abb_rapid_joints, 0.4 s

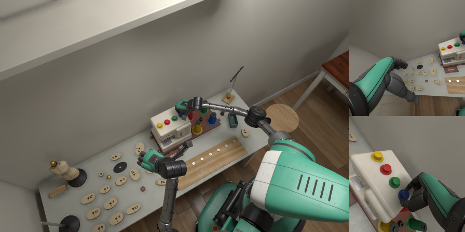R joints 67 34 -54 78 44 -74 33, 648 -197 250, -2 -1 -100, 100 2 -2, 14, tips 15 26 124, 15 65 125, 7 45 62, -10 41 56, -22 42 51. L joints 110 43 -50 94 75 -115 43, 463 206 617, 0 0 -100, -100 0 0, 96, tips 15 12 123, 21 -106 124, 4 -106 125, -13 -107 122, -28 -104 102. Torso joints 298. Base. Camera 218 357 1507, 32 -36 -88, -79 -61 -4
T_ROB_R: MoveAbsJ [67.5,34.4,-53.6,78.3,44.3,-74.1,32.5], vmax, fine, tool0;
T_ROB_R: g_MoveTo 14.1;
T_ROB_R: Set_thumb [14.9,25.8,124.1];
T_ROB_R: Set_index [15.0,65.2,125.3];
T_ROB_R: Set_middle [6.6,44.8,62.3];
T_ROB_R: Set_ring [-10.2,41.5,56.1];
T_ROB_R: Set_little [-21.9,41.6,50.6];
T_ROB_L: MoveAbsJ [110.3,42.6,-50.2,93.8,75.0,-115.4,42.5], vmax, fine, tool0;
T_ROB_L: g_MoveTo 96.0;
T_ROB_L: Set_thumb [15.0,12.0,123.1];
T_ROB_L: Set_index [21.1,-105.7,124.2];
T_ROB_L: Set_middle [4.0,-106.2,125.3];
T_ROB_L: Set_ring [-12.5,-106.9,121.5];
T_ROB_L: Set_little [-28.1,-104.4,102.2];
Set_torso [297.6];
Set_base [0.0,0.0,0.0];

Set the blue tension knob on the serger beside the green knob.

T_ROB_R: MoveAbsJ [67.5,34.4,-53.6,78.3,44.2,-74.1,32.5], vmax, fine, tool0;
T_ROB_R: g_MoveTo 23.4;
T_ROB_R: Set_thumb [14.8,21.0,124.1];
T_ROB_R: Set_index [15.0,74.6,125.3];
T_ROB_R: Set_middle [6.6,44.5,69.7];
T_ROB_R: Set_ring [-10.1,40.4,62.5];
T_ROB_R: Set_little [-21.0,39.3,54.9];
